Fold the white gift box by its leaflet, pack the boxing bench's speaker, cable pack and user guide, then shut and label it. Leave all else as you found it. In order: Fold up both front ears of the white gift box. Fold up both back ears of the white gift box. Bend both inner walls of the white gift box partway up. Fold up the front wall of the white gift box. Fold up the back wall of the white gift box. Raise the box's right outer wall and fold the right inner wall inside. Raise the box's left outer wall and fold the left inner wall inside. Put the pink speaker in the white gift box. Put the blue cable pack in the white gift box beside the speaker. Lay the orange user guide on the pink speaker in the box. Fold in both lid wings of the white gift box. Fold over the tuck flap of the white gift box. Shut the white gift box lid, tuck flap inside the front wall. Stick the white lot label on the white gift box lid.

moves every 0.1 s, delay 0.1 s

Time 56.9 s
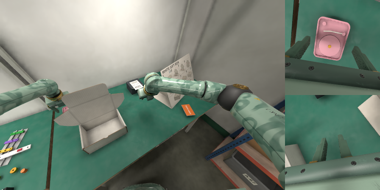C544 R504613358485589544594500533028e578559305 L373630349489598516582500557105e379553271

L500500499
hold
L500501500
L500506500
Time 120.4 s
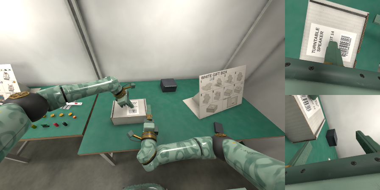C544 R513611328505512599500401512110e582597279 L484623347542591504509500400000e411556293

L501492481
L502500470
L502507477
L501510491
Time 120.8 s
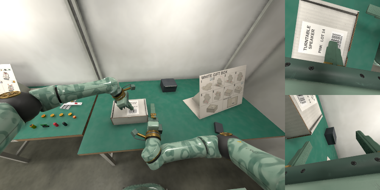C544 R513611328505512599500401512110e582598279 L485622338542591504509501400000e406555291

L500508499
L500504500
hold
hold
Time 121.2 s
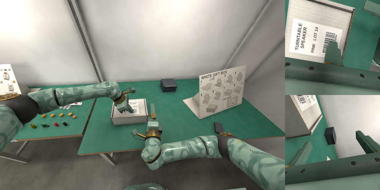C544 R513611329506512599500401512110e582598279 L485624338542591504509500400000e406556291

hold
hold
R500500501
R500500502
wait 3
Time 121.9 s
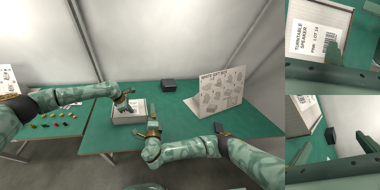C544 R513611329506512599500401512110e582598280 L485624338542591504509500400000e406556291

R500500500 L500493500
L500481500500500500540
L497466501500500500540
L490459500500500500540
L478464501500501500540e482477493
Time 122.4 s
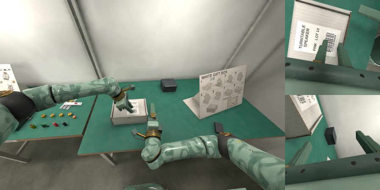C544 R513611329506512599500401512110e581597279 L483611338542591504509500400050e403549291

L465474502500501500540
L458481502499500500531
L455484502
L455485502500500500500
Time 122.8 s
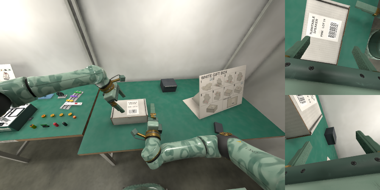C544 R513611329506512599500401512110e582597279 L466603339542591503508500400110e392544285

L458487502
L473492501
hold
L500500500
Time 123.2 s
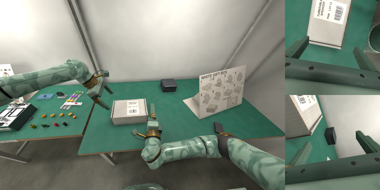C544 R513611329506512599500401512110e582598279 L454599340542591504508500400110e387543280

hold
hold
hold
R516485497
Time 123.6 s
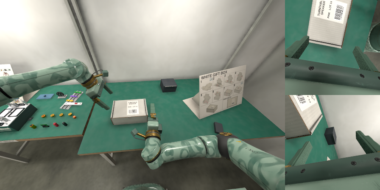C544 R513611329506512599500401512110e582598279 L455599340542591504508500400110e387543280

R533471495
R540465494
R537466495e536480497
R522478497
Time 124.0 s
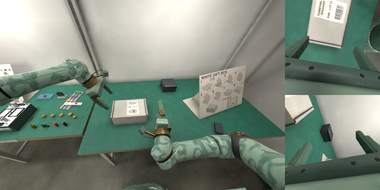C544 R528598327505512599500401512110e596591278 L455599340542591504508500400110e386543280

R508491499
hold
hold
hold
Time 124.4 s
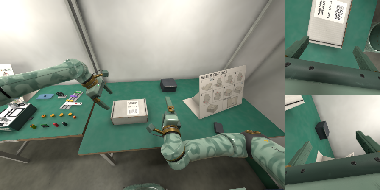C544 R530596327505512599500401512110e598590278 L455599340542591504508500400110e387543280

hold
hold
hold
hold
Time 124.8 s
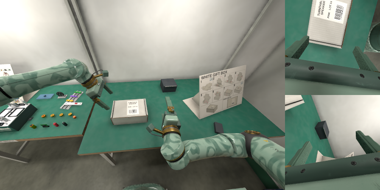C544 R530596327506512599500401512110e598590278 L455599340542591504508500400110e387543280

hold
hold
